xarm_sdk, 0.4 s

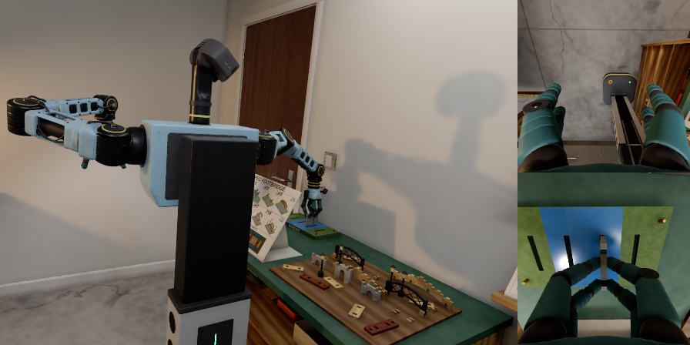R 323 -705 82, -3 0 -100, -100 -6 3, 2, tips 19 -9 130, 19 9 130, -19 9 130, -19 -9 130. L 450 208 309, 0 0 -100, 0 -100 0, 112, tips 19 66 131, 19 -66 131, -19 -66 131, -19 66 131. Base. Camera -946 387 567, 84 -51 -18, -51 -86 9
right.set_servo_cartesian([322.8, -704.6, 81.8, 178.5, 0.0, -86.8])
right.set_gripper_position(16)
right.move_thumb(18.6, -9.1, 130.0)
right.move_index(18.6, 9.3, 129.9)
right.move_middle(-18.6, 9.3, 130.1)
right.move_ring(-18.6, -9.0, 130.0)
left.set_servo_cartesian([449.7, 208.2, 309.3, -179.9, 0.1, 0.1])
left.set_gripper_position(850)
left.move_thumb(18.6, 66.1, 131.0)
left.move_index(18.6, -66.1, 131.0)
left.move_middle(-18.6, -66.1, 131.0)
left.move_ring(-18.6, 66.1, 131.0)
base.move(0.0, 0.0, 0.0)

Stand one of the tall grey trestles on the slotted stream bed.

right.set_servo_cartesian([324.2, -704.8, 69.6, 178.5, -0.2, -86.6])
right.set_gripper_position(0)
right.move_thumb(18.6, 3.3, 124.6)
right.move_index(18.6, -12.2, 117.9)
right.move_middle(-18.6, -13.6, 117.1)
right.move_ring(-18.6, 12.6, 118.3)
left.set_servo_cartesian([449.6, 208.2, 309.3, -179.9, 0.0, 0.1])
